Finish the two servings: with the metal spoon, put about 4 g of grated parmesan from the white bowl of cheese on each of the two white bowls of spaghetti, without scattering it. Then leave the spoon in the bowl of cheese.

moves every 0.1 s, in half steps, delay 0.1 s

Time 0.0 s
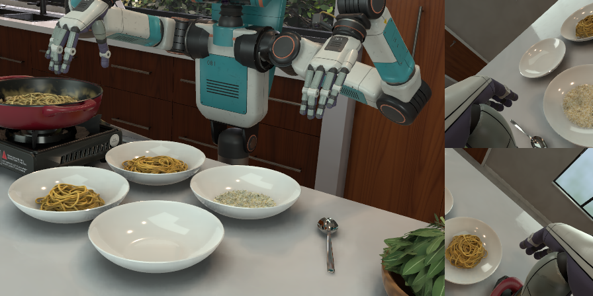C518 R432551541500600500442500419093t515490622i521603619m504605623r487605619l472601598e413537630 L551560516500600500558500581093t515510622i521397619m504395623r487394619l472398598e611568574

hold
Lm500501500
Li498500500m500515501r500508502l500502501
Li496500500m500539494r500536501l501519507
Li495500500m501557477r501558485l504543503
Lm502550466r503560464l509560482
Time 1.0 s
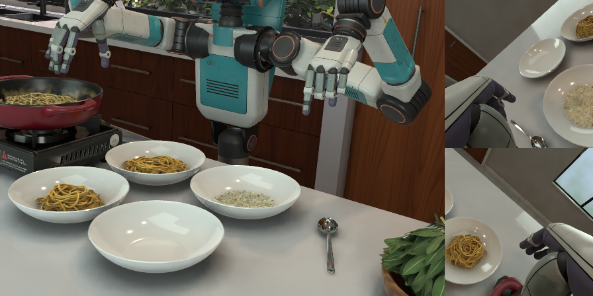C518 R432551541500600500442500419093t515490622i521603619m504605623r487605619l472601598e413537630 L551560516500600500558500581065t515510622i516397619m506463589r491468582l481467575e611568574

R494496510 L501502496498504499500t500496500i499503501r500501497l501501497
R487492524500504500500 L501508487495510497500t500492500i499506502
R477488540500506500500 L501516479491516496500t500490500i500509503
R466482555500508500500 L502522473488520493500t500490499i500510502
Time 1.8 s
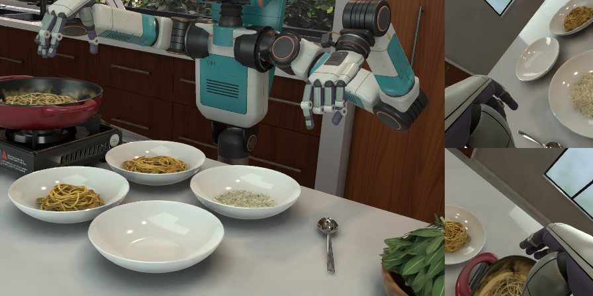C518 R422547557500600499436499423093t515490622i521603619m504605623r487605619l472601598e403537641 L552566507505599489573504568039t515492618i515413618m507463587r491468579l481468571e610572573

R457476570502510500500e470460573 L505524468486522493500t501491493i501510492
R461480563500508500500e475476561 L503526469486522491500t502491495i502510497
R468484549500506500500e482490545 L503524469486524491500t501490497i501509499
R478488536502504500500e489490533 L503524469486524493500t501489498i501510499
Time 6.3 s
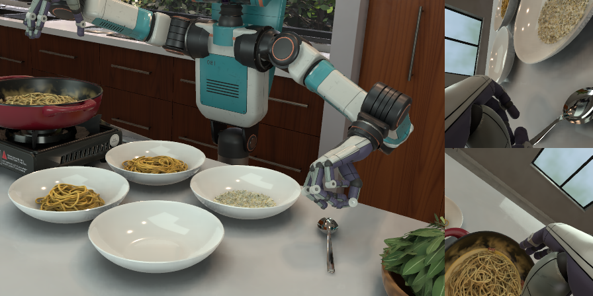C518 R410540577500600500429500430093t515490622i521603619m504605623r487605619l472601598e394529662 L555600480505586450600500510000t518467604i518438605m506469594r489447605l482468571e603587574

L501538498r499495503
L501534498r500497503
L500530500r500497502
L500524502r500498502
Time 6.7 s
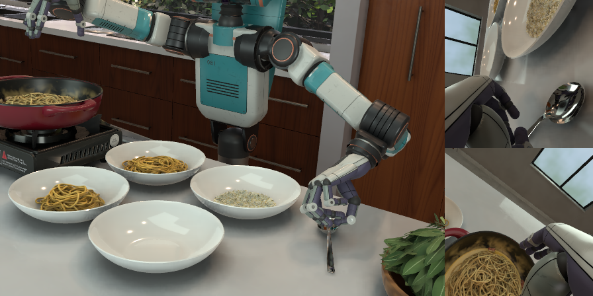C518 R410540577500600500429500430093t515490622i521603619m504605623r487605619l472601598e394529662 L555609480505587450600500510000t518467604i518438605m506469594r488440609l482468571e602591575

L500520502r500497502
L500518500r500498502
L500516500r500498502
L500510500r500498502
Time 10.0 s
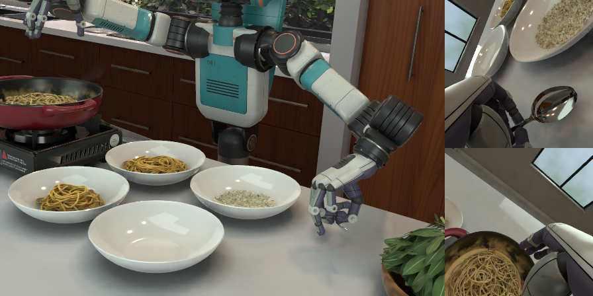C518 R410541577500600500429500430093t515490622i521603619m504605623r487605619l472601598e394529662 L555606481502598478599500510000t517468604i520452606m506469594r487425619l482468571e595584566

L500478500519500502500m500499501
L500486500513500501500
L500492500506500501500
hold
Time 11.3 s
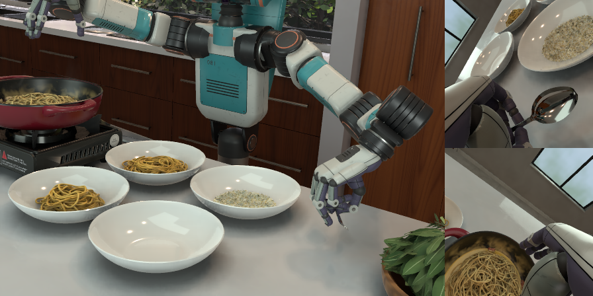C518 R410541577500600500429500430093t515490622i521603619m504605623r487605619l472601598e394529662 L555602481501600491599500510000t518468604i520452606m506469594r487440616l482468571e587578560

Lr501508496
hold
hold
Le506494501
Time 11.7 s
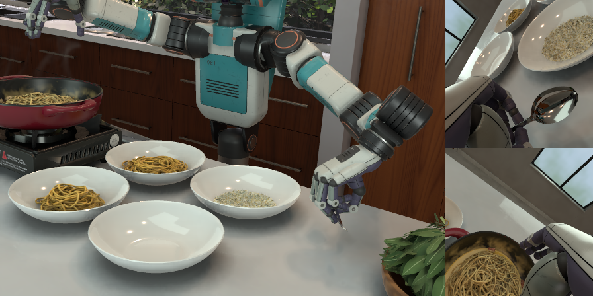C518 R410541577500600500429500430093t515490622i521603619m504605623r487605619l472601598e394529662 L555602481501600491599500510000t518468604i520452606m506469595r488449612l482468571e587578560

Le517484504
Le524476505
Le524472505
Le520474506
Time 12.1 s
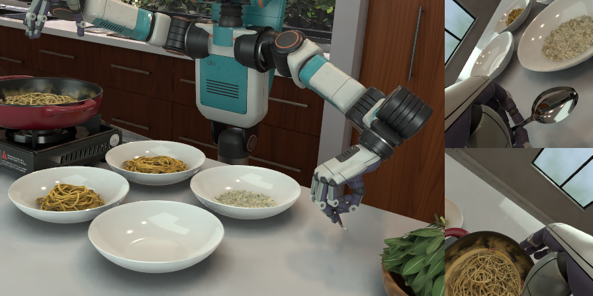C518 R410541577500600500429500430093t515490622i521603619m504605623r487605619l472601598e394529662 L555602481501600491599500510000t518468604i520452606m506469595r488449612l482468571e591575560

Le517474504
Le515474505
Le513474503
Le514472505
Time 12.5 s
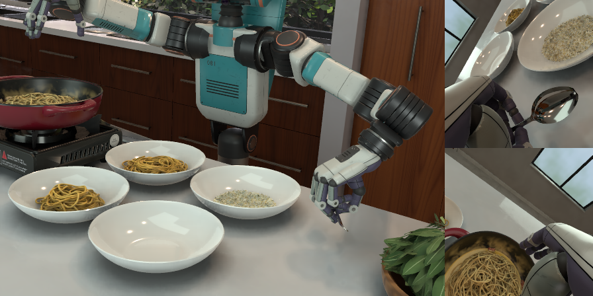C518 R410540577500600500429500430093t515490622i521603619m504605623r487605619l472601598e394529662 L555602481501600491599500510000t518468604i520452606m506469595r488449612l482468571e594569561

Le511474502
Le509478502
Le507478503
hold
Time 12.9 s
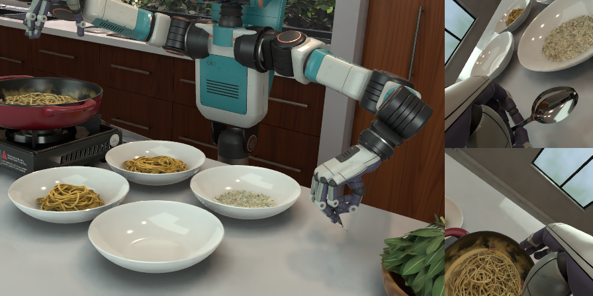C518 R410541577500600500429500430093t515490622i521603619m504605623r487605619l472601598e394529662 L555602481501600491599500510000t518468604i520452606m506469595r488449612l482468571e597564562

Le504480501
hold
Le502488500
hold
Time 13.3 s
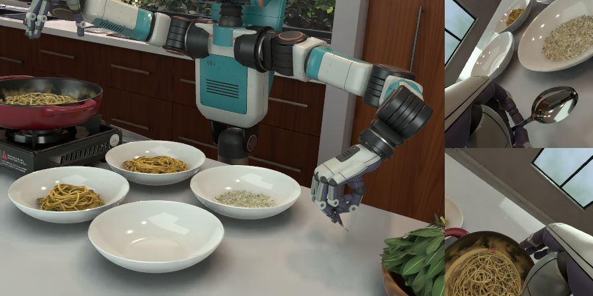C518 R410541577500600500429500430093t515490622i521603619m504605623r487605619l472601598e394529662 L555602481501600491599500510000t518468604i520452606m506469595r488449612l482468571e598560562

L502498501
hold
hold
Lm500500499r501507497
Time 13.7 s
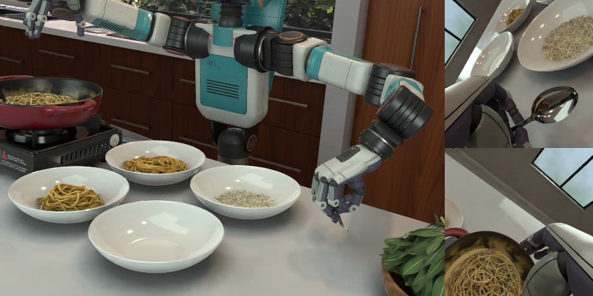C518 R410540577500600500429500430093t515490622i521603619m504605623r487605619l472601598e394529662 L555602481501600491599500510000t518468604i520452606m506469595r488449612l482468571e598559562

Lr501508495
Lm500499499r501507495
Lr501507495
Lm500498501r501507494
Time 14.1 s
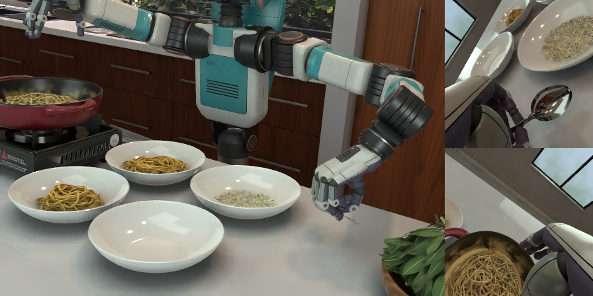C518 R410540577500600500429500430093t515490622i521603619m504605623r487605619l472601598e394529662 L555602481501600491599500510000t518468604i520452606m506469593r489456608l482468571e598559562

Lm500499503r501507494
Lr500507494
hold
Lm500499503r501506494
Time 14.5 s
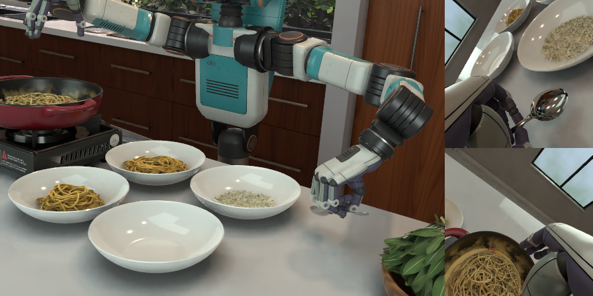C518 R410541577500600500429500430093t515490622i521603619m504605623r487605619l472601598e394529662 L555602481501600491599500510000t518468604i520451607m506470591r490463603l482468571e598559562

Lm499498505r501506494
Lm499497506r501506494
Lm499495507r502506494
L500498500502500500500r502506494
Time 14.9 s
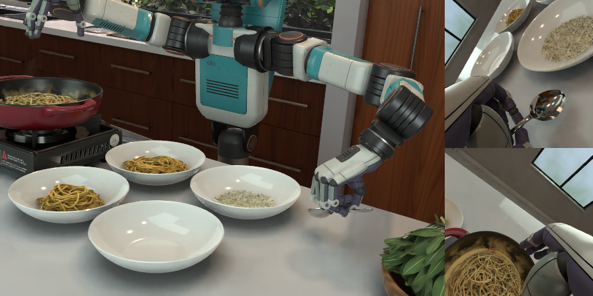C518 R410541577500600500429500430093t515490622i521603619m504605623r487605619l472601598e394529662 L555602481501600491599500510000t518468604i520451607m505471591r490466601l482468571e598559562

L496490501508496498500m500495507
L494480501516490496500
L490468502525486492500
L484460504531480491500
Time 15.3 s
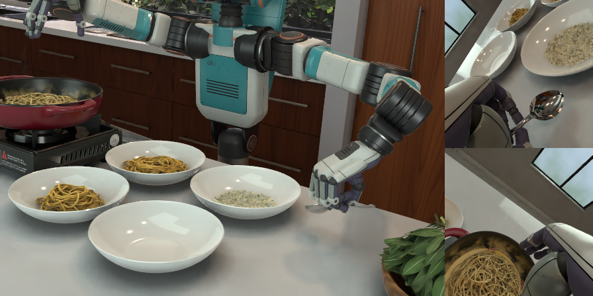C518 R410540577500600500429500430093t515490622i521603619m504605623r487605619l472601598e394529662 L554599481503600500599497515000t518468604i520451608m505470590r491467601l482468571e595558560

L463456511527470494500
R500498502 L445458519518462498500
R503496505 L436468525497466503500
R500498502 L432484526477474507500
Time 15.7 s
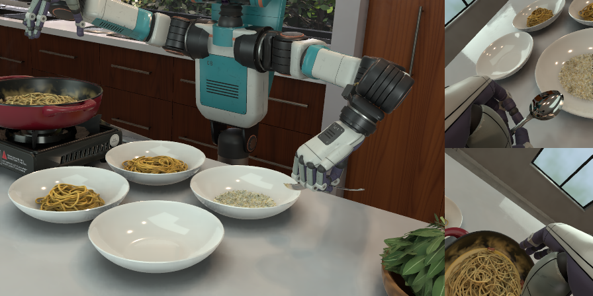C518 R410540578500600500429500430093t515490622i521603619m504605623r487605619l472601598e394529662 L545591485504598517593490536000t518468604i520451608m505470590r491467601l482468571e589555557

R501500498 L439492527465482510500e570500545
L446492525455492511500e564496544
L454492523451500510500
L460496522454504507500
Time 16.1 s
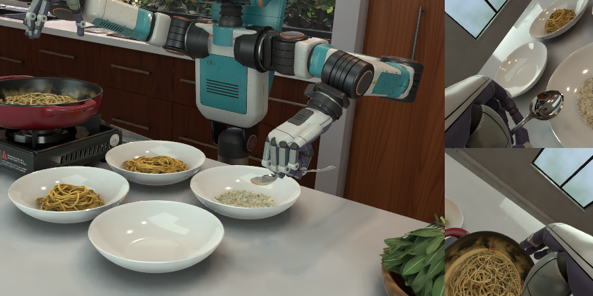C518 R410540577500600500429500430093t515490622i521603619m504605623r487605619l472601598e395529662 L533589488498600493588505546000t518468604i520451608m505470590r491467601l482468571e603555565

L467496516465504506500
L476496512474502504500
L488498509484500504500
R501498504 L495496505493502504500
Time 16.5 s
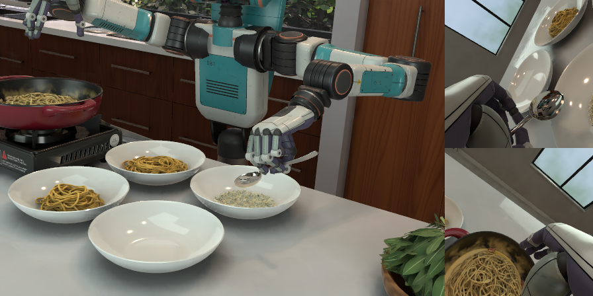C518 R410541577500600500429500429093t515490622i521603619m504605623r487605619l472601598e394529662 L525588491494593465589521541000t518468604i520451608m505470590r491467601l482468571e610556571

L498498500
L498500499
L498500500
L498508500
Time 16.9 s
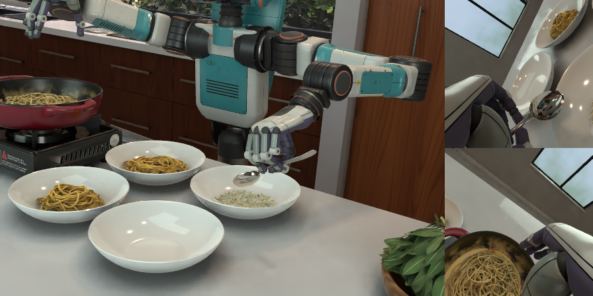C518 R410541577500600500429500430093t515490622i521603619m504605623r487605619l472601598e394529662 L525588491492593463589523540000t518468604i520451608m505470590r491467601l482468571e610556572

L500528500500504502500
L500550502501508504500
R502498500 L505562505503508503500
L504560507
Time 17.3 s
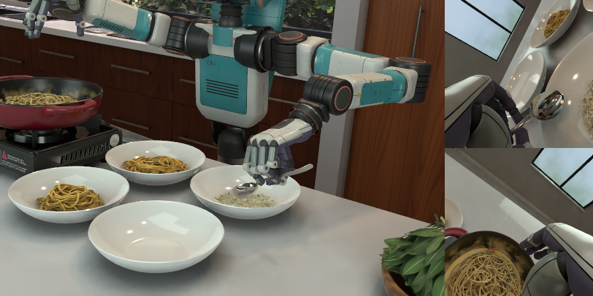C518 R410541577500600500429500430093t515490622i521603619m504605623r487605619l472601598e394529662 L524596491489593464590524536000t518468604i520451608m505470590r491467601l482468571e610557572

L502544508
L499526513503498495500
L499510513505492488500
L495502514510486483500
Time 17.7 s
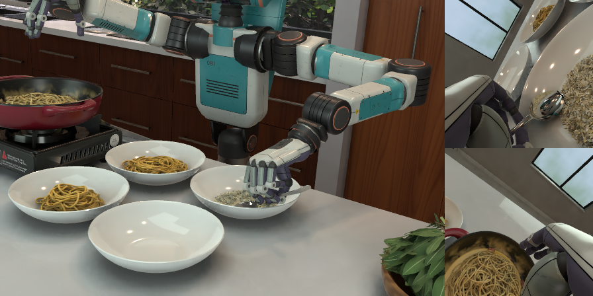C518 R410540577500600500429500430093t515490622i521603619m504605623r487605619l472601598e394529662 L525604493490594466590523537000t518468604i520451608m505470590r491467601l482468571e611558572

L495498515513482478500
L498498519512484481500
L503502522507494496500
L507506523503504512500
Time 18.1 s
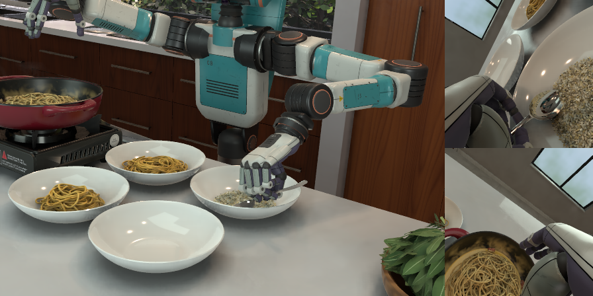C518 R410540577500600500429500430093t515490622i521603619m504605623r487605619l472601598e394529662 L525605497507596474587507548000t518468604i520451608m505470590r491467601l482468571e608558569

L510512524500512525500
L511512530499514531500
L514512540501512533500
L512510542506504525500
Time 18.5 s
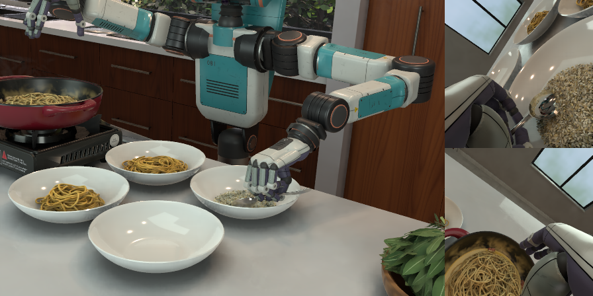C518 R410540577500600500429500430093t515490622i521603619m504605623r487605619l472601598e394529662 L526607503487596475588523541000t518468604i520451607m505470590r491467601l482468571e614557576

L508506535511496510500
L503504528517492494500
L500502518523488484500
L500500508526486481500
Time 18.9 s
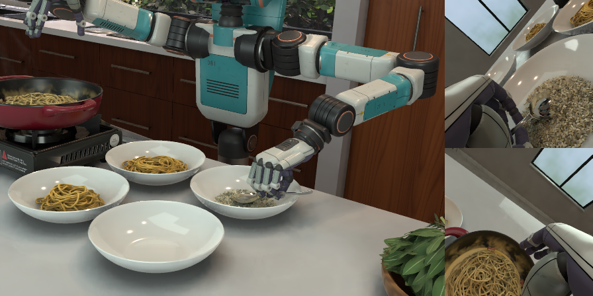C518 R410540578500600500429500430093t515490622i521603619m504605623r487605619l472601598e394529662 L527609511484597484586522546000t518468604i520451607m505470590r491467601l482468571e618555580

L501500506526484479500
L503498505526484479500
L501498506528484479500
L501500506528486481500
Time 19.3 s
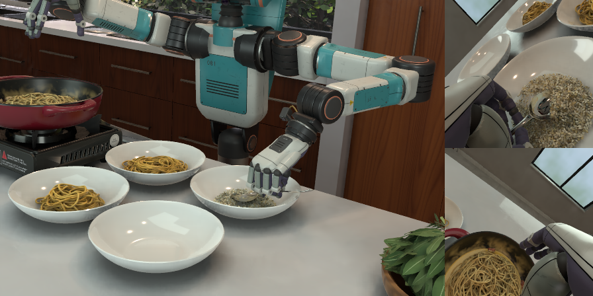C518 R410540577500600500429500430093t515490622i521603619m504605623r487605619l472601598e395529662 L528609513499600503581499559000t518468604i520451607m505470590r491467601l482468571e614556575

L501498506529486483500
L501496504529486485500
L500494502530488489500e466500471
L500490498532490495500
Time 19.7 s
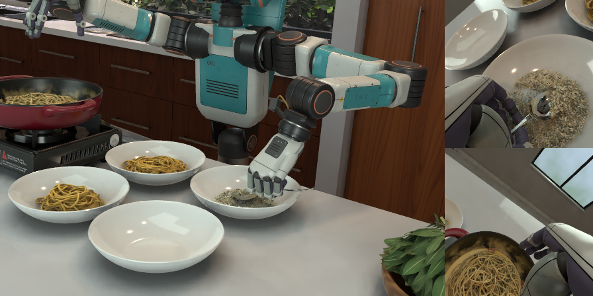C518 R410540577500600500429500430093t515490622i521603619m504605623r487605619l472601598e394529662 L529609515509597523574478564000t518468604i520451607m505470590r491467601l482468571e607558569

L494484493533490500500
L483480490531494509500
L470472485527498518500
L461466483524500523500
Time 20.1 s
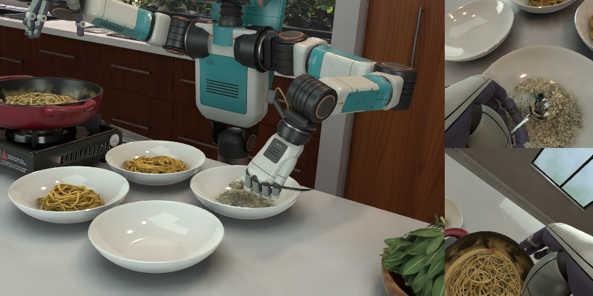C518 R410540577500600500429500430093t515490622i521603619m504605623r487605619l472601598e394529662 L526605514505587549570462560000t518468604i520451608m505470590r491467601l482468571e600559563

L459466483524498523500
L451472483520498522500
L435482486512496516500
L420490492504492509500e456500479
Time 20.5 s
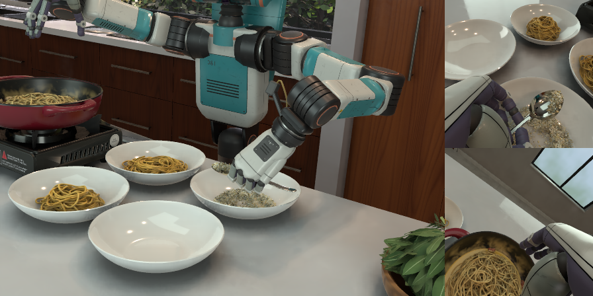C518 R410540577500600500429500430093t515490622i521603619m504605623r487605619l472601598e395529662 L516598510490578562576466555000t518468604i520451608m505470590r491467601l482468571e591561558

L406494493499490504500
L400496495496488501500
L398498495496488501500
L401498497494488501500
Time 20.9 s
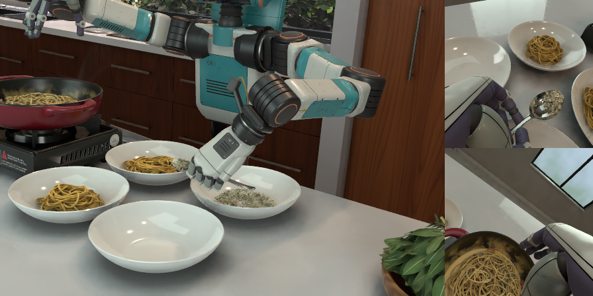C518 R410540577500600500429500430093t515490622i521603619m504605623r487605619l472601598e394529662 L494597509483577561572468561000t518468604i520451608m505470590r491467601l482468571e579561553

L401498497494488501500
L398498495496486501500e433494487
L396498496496486501500e427490488
L400498495495488503500
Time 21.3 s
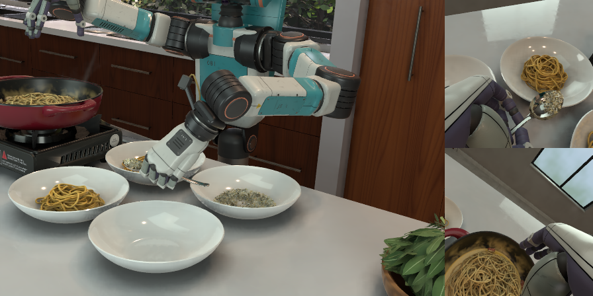C518 R410540577500600500429500430093t515490622i521603619m504605623r487605619l472601598e394529662 L472597507477579557566470568000t518468604i520451608m505470590r491467601l482468571e564561549

L404498496495490503500
L419498496496490501500
L440498498498492500500
L465498500498496500500
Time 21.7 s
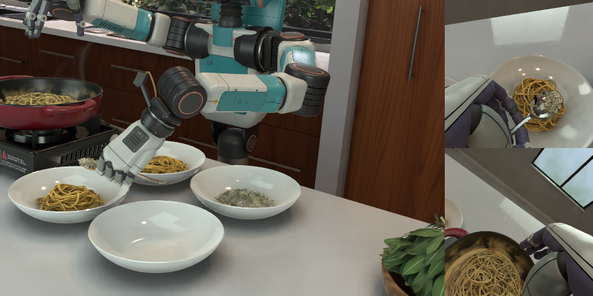C518 R410540577500600500429500430093t515490622i521603619m504605623r487605619l472601598e394529662 L452597506473580553561472574000t518468604i520451608m505470590r491467601l482468571e548560548

L485500499498498500500
hold
hold
L502498501
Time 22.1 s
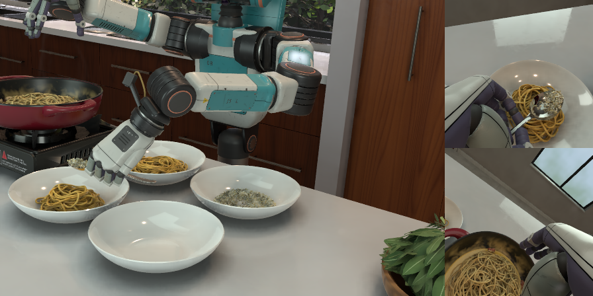C518 R410540577500600500429500430093t515490622i521603619m504605623r487605619l472601598e394529661 L449597506472581552561473575000t518468604i520451608m505470590r491467601l482468571e543560548

hold
hold
L505498497
R501500498
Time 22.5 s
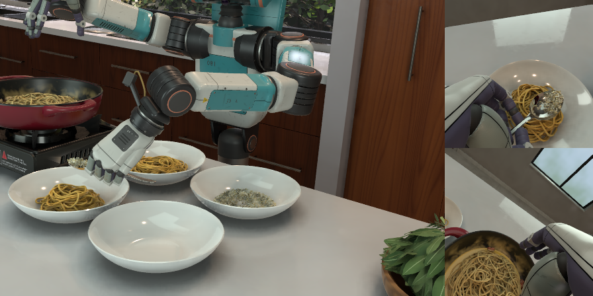C518 R410540578500600500429500430093t515490622i521603619m504605623r487605619l472601598e394529662 L449597506472581552561473575000t518468604i520451608m505470590r491467601l482468571e543560548

hold
L500498502
hold
hold
L498496500493502497500
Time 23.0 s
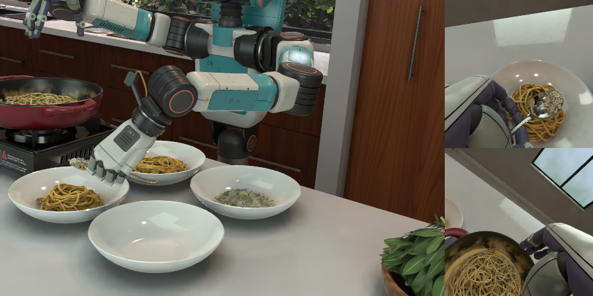C518 R410541577500600500429500430093t515490622i521603619m504605623r487605619l472601598e394529662 L449597506472581552560473575000t518468604i520451608m505470590r491467601l482468571e544560548

L496492501486506495500
L494488499477510489500
L493486497468512485500
L491482498460516481500e488464501
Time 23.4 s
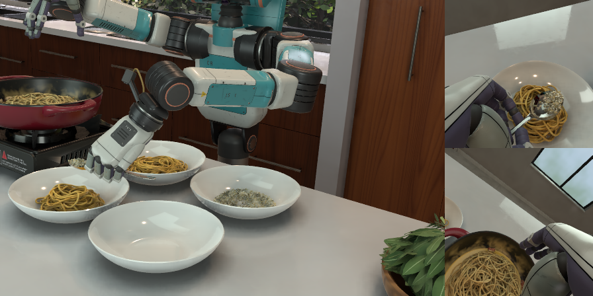C518 R410540577500600500429500430093t515490622i521603619m504605623r487605619l472601598e394529662 L449596505477587545562478575000t518468604i520451608m505470590r491467601l482468571e543558548

L489482496456518478500
L487480497451518477500
L489484498451518477500
L489484498451518477500
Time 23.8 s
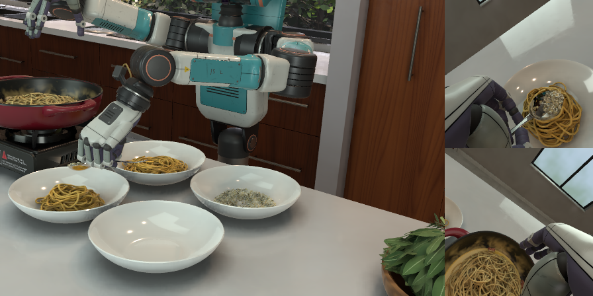C518 R410540577500600500429500430093t515490622i521603619m504605623r487605619l472601598e394529662 L447593503497599516569491571000t518468604i520451608m505470590r491467601l482468571e540551549

L490484502450520479500
L487486507449520483500
L488486509447518486500e502480501
L490488511447518486500e500480502
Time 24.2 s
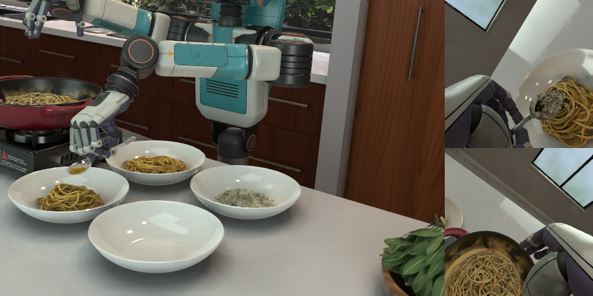C518 R410541577500600500429500430093t515490622i521603619m504605623r487605619l472601598e394529662 L445590502511598482578503563000t518468604i520451608m505470590r491467601l482468571e539546549

L490488511450520487500
L488492509456518488500
L491494506462514488500
L493494506471510492500
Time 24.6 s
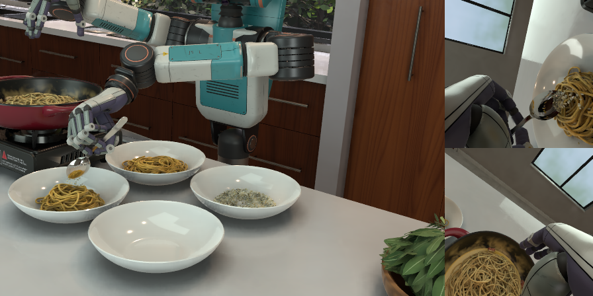C518 R410540577500600500429500430093t515490622i521603619m504605623r487605619l472601598e394529662 L443587503515580442587517545000t518468604i520451608m505470590r491467601l482468571e540543550

L497496505481508496500
L500498502489504498500
L506498499
L523496501502500500500
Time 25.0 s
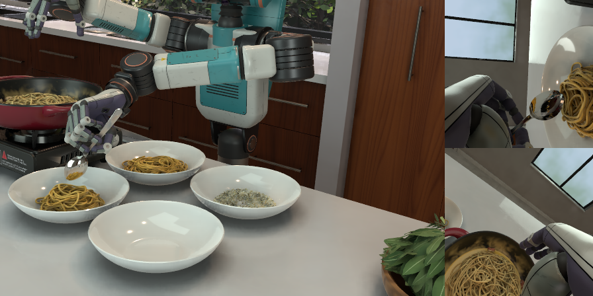C518 R410540577500600500429500430093t515490622i521603619m504605623r487605619l472601598e394529662 L442586503514569429591520537000t518468604i520451608m505470590r491467601l482468571e539544549

L548492501509502502500
L582486501516502507500
L609484501520502508500e620490503
Re500496502 L624488504525504509500e633490514
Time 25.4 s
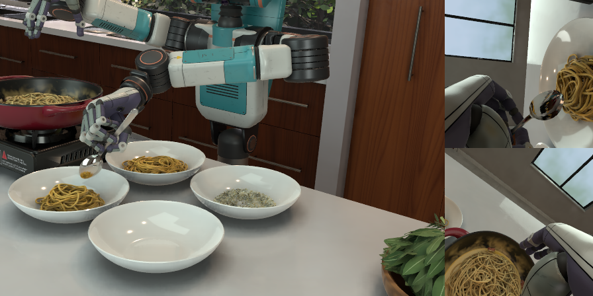C518 R410541577500600500429500430093t515490622i521603619m504605623r487605619l472601598e394529662 L452585503512573433591520537000t518468604i520451608m505470590r491467601l482468571e551544549

L631494506529504510500
R500500500 L633502506529504510500
L632502502527504510500
L627508497524504507500
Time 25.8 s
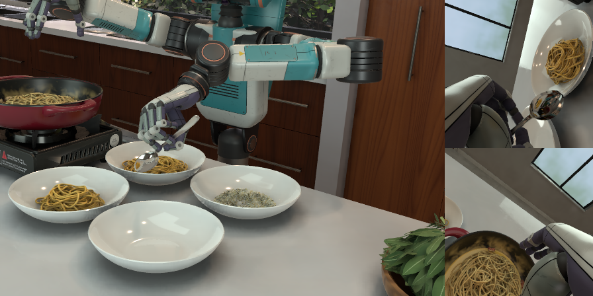C518 R410541577500600500429500430093t515490622i521603619m504605623r487605619l472601598e394529662 L479584504504585447590519538000t518468604i520451608m505470590r491467601l482468571e580544554

L618510487520502506500
L609514476515502505500
L606516469511502504500
L600516464509500502500
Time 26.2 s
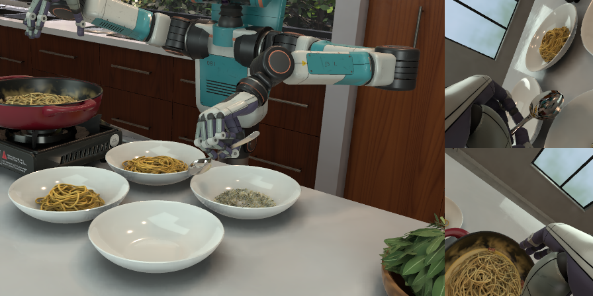C518 R410540577500600500429500430093t515490622i521603619m504605623r487605619l472601598e394529662 L502586503499591459590518539000t518468604i520451608m505470590r491467601l482468571e602549565

L596514463507500503500
L579512469506500501500
L559508480
L532504488502500500500
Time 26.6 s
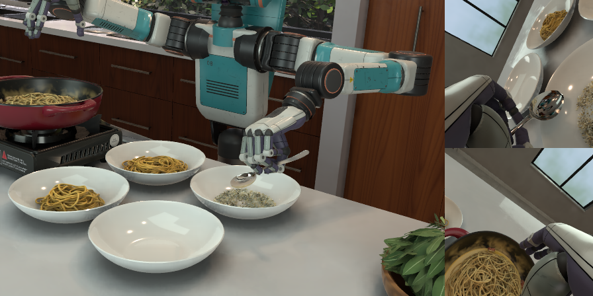C518 R410540578500600500429500430093t515490622i521603619m504605623r487605619l472601598e395529662 L525590495497594466590517539000t518468604i520451608m505470590r491467601l482468571e611553572

R500500498 L511500495
L504498499
hold
hold
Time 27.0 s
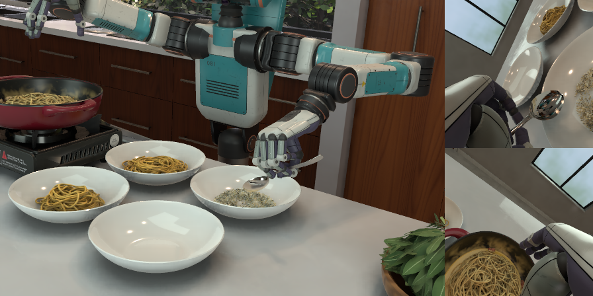C518 R410540577500600500429500430093t515490622i521603619m504605623r487605619l472601598e395529662 L530591493497594467590517539000t518468604i520451608m505470590r491467601l482468571e612553573

hold
L496500501
L492500502
L494502501
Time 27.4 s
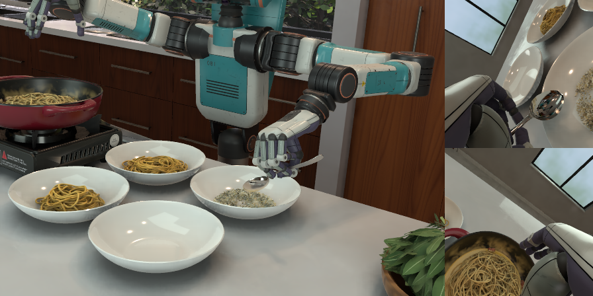C518 R410540577500600500429500430093t515490622i521603619m504605623r487605619l472601598e395529662 L529591493497594467590517539000t518468604i520451608m505470590r491467601l482468571e612553573

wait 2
L500498502
R500500500
L502512501497500497500
L504534499496498493500
